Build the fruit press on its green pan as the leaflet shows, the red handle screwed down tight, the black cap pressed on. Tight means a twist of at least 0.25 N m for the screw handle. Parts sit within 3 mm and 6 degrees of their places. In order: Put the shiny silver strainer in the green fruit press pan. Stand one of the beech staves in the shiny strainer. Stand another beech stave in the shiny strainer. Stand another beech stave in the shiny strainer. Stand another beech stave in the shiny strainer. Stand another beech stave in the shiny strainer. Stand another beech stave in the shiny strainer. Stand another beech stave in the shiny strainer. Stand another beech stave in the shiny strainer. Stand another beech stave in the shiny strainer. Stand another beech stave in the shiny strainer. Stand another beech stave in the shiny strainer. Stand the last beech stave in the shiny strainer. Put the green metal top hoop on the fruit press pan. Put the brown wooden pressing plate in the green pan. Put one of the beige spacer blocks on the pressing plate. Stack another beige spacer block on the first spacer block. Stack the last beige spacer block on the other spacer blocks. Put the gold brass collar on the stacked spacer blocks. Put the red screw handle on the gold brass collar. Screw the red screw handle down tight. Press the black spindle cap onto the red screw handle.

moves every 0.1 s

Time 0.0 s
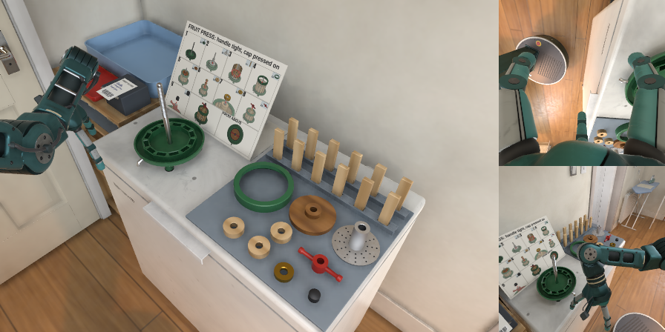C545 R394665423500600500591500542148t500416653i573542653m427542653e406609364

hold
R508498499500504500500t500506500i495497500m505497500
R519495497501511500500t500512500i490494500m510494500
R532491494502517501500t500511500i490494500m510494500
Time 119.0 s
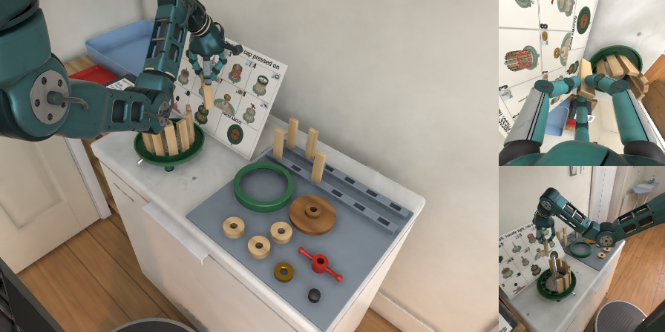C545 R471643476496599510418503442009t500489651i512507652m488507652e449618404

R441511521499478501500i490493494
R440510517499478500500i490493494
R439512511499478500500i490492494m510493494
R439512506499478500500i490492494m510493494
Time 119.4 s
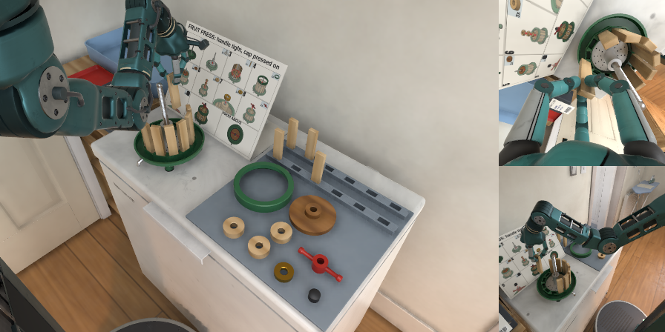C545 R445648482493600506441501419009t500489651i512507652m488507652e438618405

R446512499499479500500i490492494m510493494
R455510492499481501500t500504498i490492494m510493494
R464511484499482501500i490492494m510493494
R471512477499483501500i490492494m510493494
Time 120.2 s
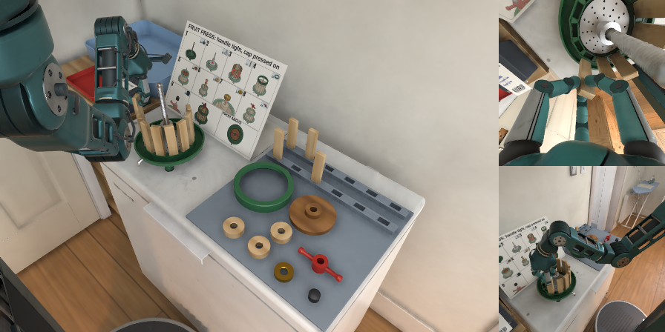C545 R424657468492600500481499402009t500489651i512507652m488507652e429630394

R506505494i490492494m510493494
R504502498i490492494m510493494
Ri491492494m510493494
R500500499i491492494m510493494
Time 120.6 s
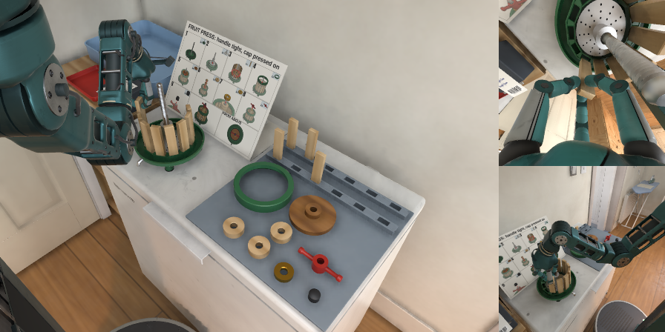C545 R425658467492600500482498402009t500489651i512507652m488507652e430631392

Ri491492494m510493494
Ri491492494m510493494
Ri491492494m510493494
Ri491492494m510493494
R501502500i491492494m510493494
R502505501i491491494m510493494
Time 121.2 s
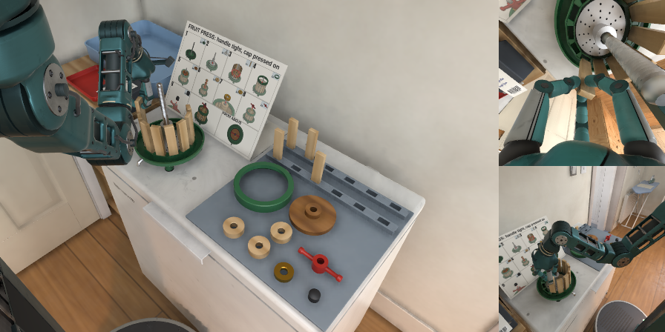C545 R425658467492600499482498402009t500489651i512507652m488507652e430631392

R503508501i491491494m510493494
R502509500i491491494m510493494
R501510500i491491494m510493494
R500510500i491491494m510493494
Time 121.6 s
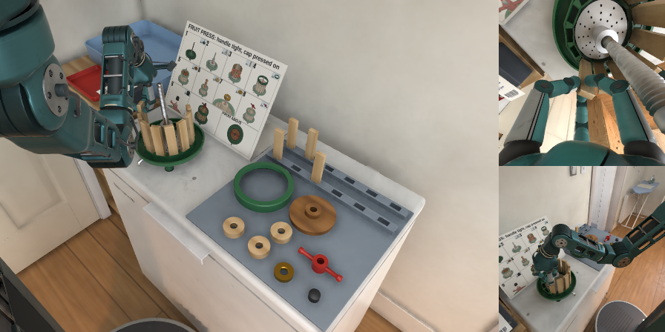C545 R426662467492600499482498402009t500489651i512507652m488507652e431632391

R500510500i491491494m509493494
R499509500i491491494m509493494
R499507500i491491494m509493494
R499505500i491491494m509493495
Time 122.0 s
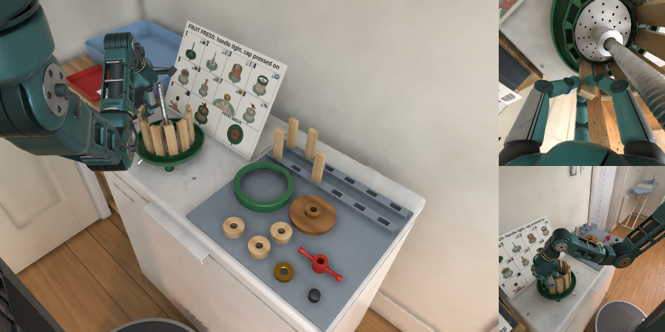C545 R426666468492600499482498402009t500489651i512507652m488507652e431633390

Ri491491494m509493495
Ri491491494m509493495
Ri491491495m509492495
Ri491491494m509492494
Ri491491494m509492494
Rt500502499i495495497m505496497
Rt500501500i499500500m500500501
R500500500t500499500i501500500m499500500
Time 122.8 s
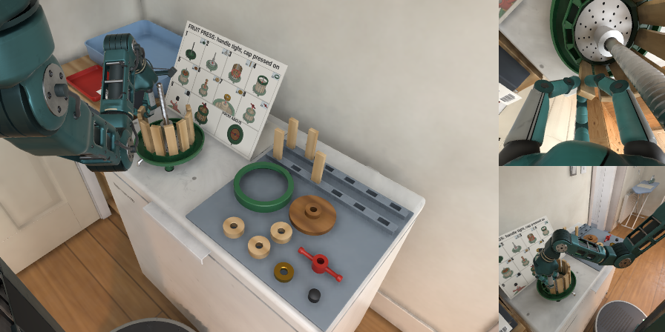C545 R425666468492600499482498402010t500488651i512507652m487507652e431633389

R500499500t500498500i501501500m499501500
R500494500t500497500i502501500m498501500
R500484500t500497500i502501500m498501500
R500478501t500495500i504502499m497502499
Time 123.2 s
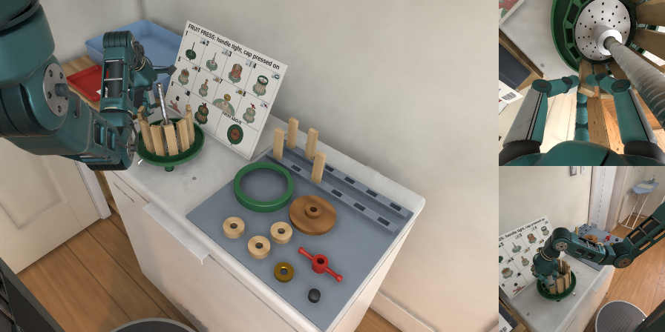C545 R425663467492600499482498402015t500486651i514508652m485509652e431633390

R499478502t500494501i504502500m496502500
R497477505500502499500t500494501i504502500
R495474510500504499500
R497473514499506498500
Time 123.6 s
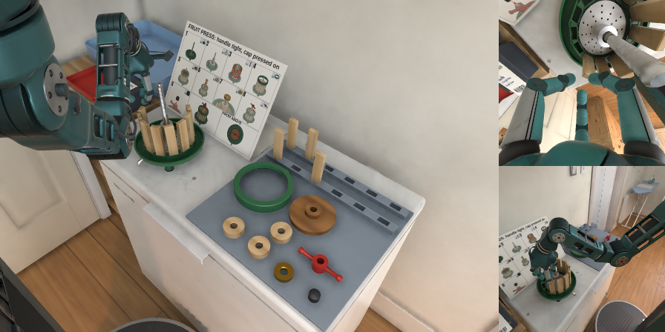C545 R424653470492600500479498402026t500479652i518511652m482511652e429628395

R501475516499507498500t500499500
R510478516499508498500
R520481516499510499500
R531486512500512499500
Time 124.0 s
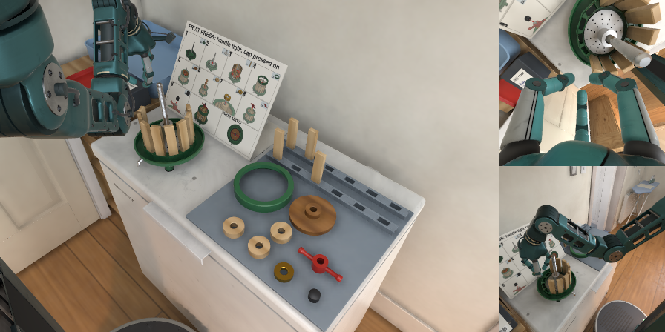C545 R428644477495600499467497406027t500478652i519511652m482511652e429620404

R540491507500513499500
R548496501499515499500
R555500494499516499500
R559504488500516498500
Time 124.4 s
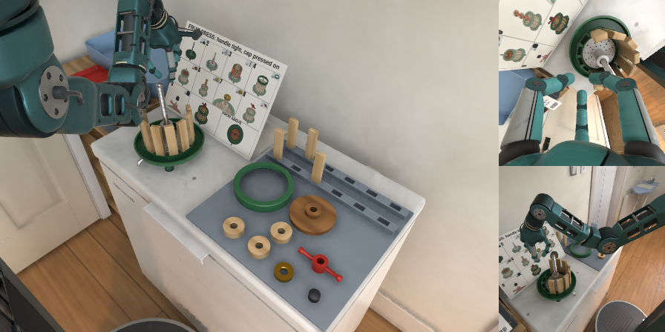C545 R448641478496600499448497415027t500478652i519511652m482511652e438617406

R560506485500516498500
R559507483499516499500
R558509481499516499500
R557510480500516499500
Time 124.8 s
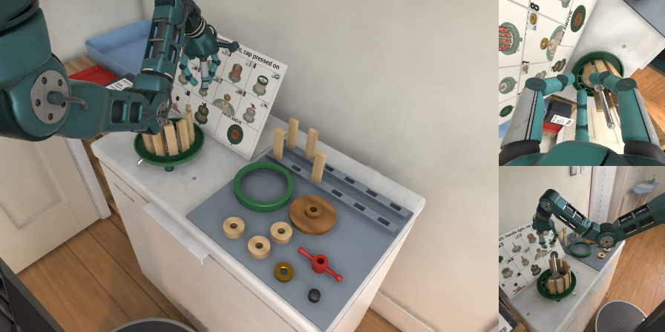C545 R473645471497600499429497429027t500478652i519511652m482511652e449619403

R557510480500515499500
R557510479500515499500
R556511478499515499500
R555513477500515498500
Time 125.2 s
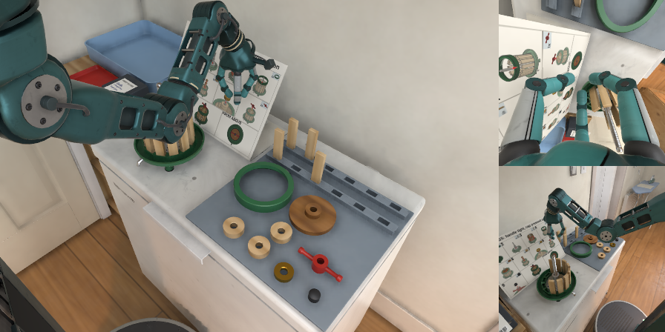C545 R497649462498600499415498447027t500478652i519511652m482511652e460620399

R554515478500515498500
R549517479500514499500
R541518482500512499500
R529519486500508498500
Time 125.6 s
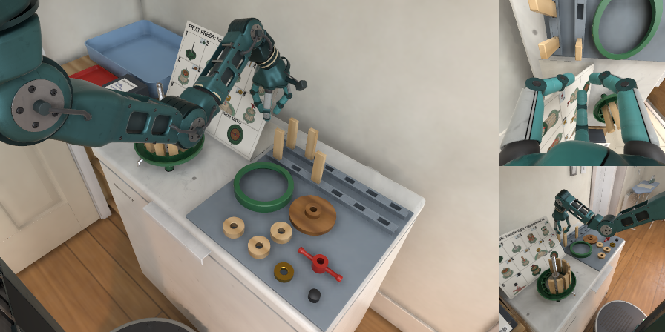C545 R518656454499600500406499465027t500478652i519511652m482511652e469619395

R516517491500505499500
R506513496
R502508499501501499500
R501504499
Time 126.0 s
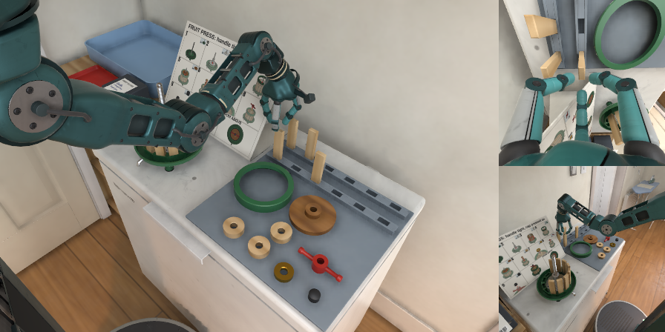C545 R523662451500600500405500470027t500478652i519511652m482511652e470620393

hold
hold
hold
hold
R500509500
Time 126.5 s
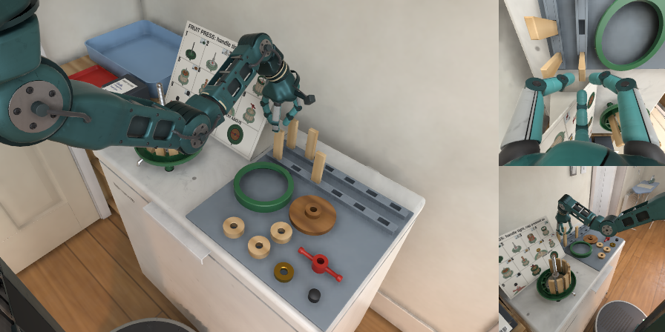C545 R523662451500600500405500470027t500478652i519511652m482511652e470620393

R500519500
R500523499
R501519500500500500500
R501511500
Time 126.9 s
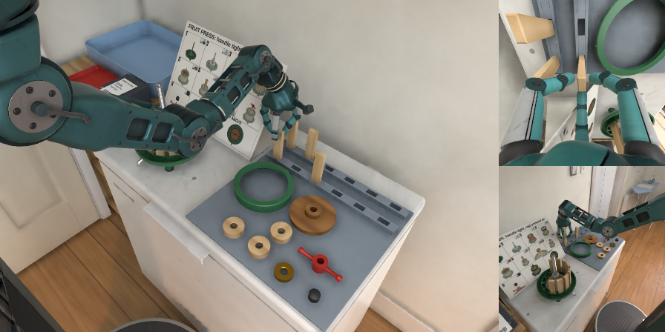C545 R523670451500600500405500470027t500478652i519511652m482511652e469621392

hold
hold
Rt500502500i499499500m502499500
Rt500508500i494496500m507496500
